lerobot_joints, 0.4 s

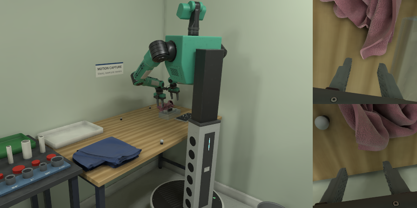R joints 39 27 -46 73 29 -90 -80, 660 -307 105, 8 -24 -97, 94 33 0, 59. L joints 56 0 -87 59 60 -69 -8, 597 -96 74, 3 -10 -99, -94 -35 0, 44. Torso joints 851. Base. Camera -1232 1035 702, 83 -49 -27, -51 -86 3
{"right_j1.pos": 38.7, "right_j2.pos": 27.1, "right_j3.pos": -46.1, "right_j4.pos": 72.7, "right_j5.pos": 29.3, "right_j6.pos": -90.4, "right_j7.pos": -80.4, "right_grip.pos": 54, "left_j1.pos": 56.0, "left_j2.pos": 0.0, "left_j3.pos": -86.9, "left_j4.pos": 58.6, "left_j5.pos": 59.7, "left_j6.pos": -69.3, "left_j7.pos": -8.2, "left_grip.pos": 40, "t1.pos": 851.1, "forward.pos": 0.0, "left.pos": 0.0, "turn_left.pos": 0.0}

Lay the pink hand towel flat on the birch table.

{"right_j1.pos": 37.2, "right_j2.pos": 28.2, "right_j3.pos": -45.6, "right_j4.pos": 75.5, "right_j5.pos": 29.1, "right_j6.pos": -89.3, "right_j7.pos": -79.4, "right_grip.pos": 54, "left_j1.pos": 56.0, "left_j2.pos": 0.0, "left_j3.pos": -86.9, "left_j4.pos": 58.6, "left_j5.pos": 59.7, "left_j6.pos": -69.3, "left_j7.pos": -8.1, "left_grip.pos": 40, "t1.pos": 851.1, "forward.pos": 0.1, "left.pos": -0.1, "turn_left.pos": 0.0}
